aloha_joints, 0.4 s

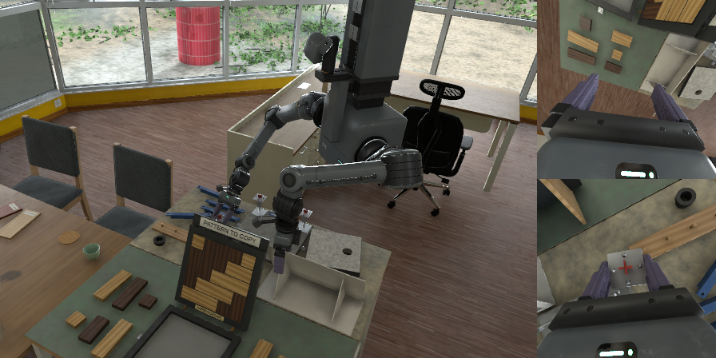R joints 14 61 -55 103 -16 -25 -118, 458 -281 154, 55 27 -79, 44 -90 0, 57. L joints -37 129 32 117 -65 22 -72, 429 346 472, 0 0 -100, -60 -80 0, 94. Torso joints 692. Base. Camera 869 1233 1413, -32 -77 -55, -93 36 5
[-0.641, 2.255, 0.564, 2.043, -1.140, 0.382, -1.260, 1.00, 0.250, 1.057, -0.957, 1.797, -0.285, -0.429, -2.057, 0.61, 0.692, 0.000, 0.000, 0.000]

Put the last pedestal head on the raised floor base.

[-0.641, 2.257, 0.564, 2.042, -1.141, 0.382, -1.259, 1.00, 0.196, 1.164, -1.008, 1.890, -0.269, -0.278, -2.224, 0.51, 0.692, 0.000, 0.000, 0.000]
